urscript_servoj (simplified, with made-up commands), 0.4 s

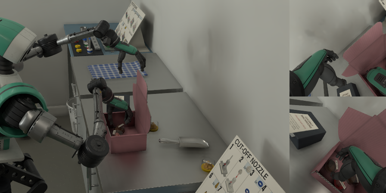R joints 62 33 -53 117 31 -100 63, 512 -81 930, 1 0 -100, 100 -9 1, 52, tips 15 12 125, 22 80 126, 4 78 126, -12 73 122, -27 74 109. L joints 107 20 -70 84 67 -78 38, 594 -34 1145, 13 -5 -99, -90 42 -14, 80, tips 15 1 124, 21 -94 125, 4 -94 125, -12 -95 122, -27 -95 107. Torso joints 222. Base. Camera -243 -1604 1851, 45 78 -43, 87 -49 4
right: servoj([1.0772, 0.5750, -0.9300, 2.0426, 0.5370, -1.7520, 1.0942])
right: rq_move(118)
right: set_thumb([0.015, 0.012, 0.125])
right: set_index([0.022, 0.080, 0.126])
right: set_middle([0.004, 0.078, 0.126])
right: set_ring([-0.012, 0.073, 0.122])
right: set_little([-0.027, 0.074, 0.109])
left: servoj([1.8732, 0.3538, -1.2248, 1.4621, 1.1750, -1.3627, 0.6630])
left: rq_move(43)
left: set_thumb([0.015, 0.001, 0.124])
left: set_index([0.021, -0.094, 0.125])
left: set_middle([0.004, -0.094, 0.125])
left: set_ring([-0.012, -0.095, 0.122])
left: set_little([-0.027, -0.095, 0.107])
set_torso([0.222])
set_base([0.000, 0.000, 0.0000])

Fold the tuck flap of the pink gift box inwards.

right: servoj([1.0957, 0.7692, -0.7392, 2.2530, 0.7782, -1.8502, 1.0999])
right: rq_move(87)
right: set_thumb([0.015, 0.008, 0.125])
right: set_index([0.022, 0.086, 0.126])
right: set_middle([0.004, 0.086, 0.126])
right: set_ring([-0.012, 0.086, 0.122])
right: set_little([-0.027, 0.088, 0.109])
left: servoj([1.9386, 0.1244, -1.3174, 1.4255, 0.9199, -1.3289, 1.0003])
left: set_little([-0.028, -0.096, 0.107])
set_base([0.000, 0.000, 0.0003])
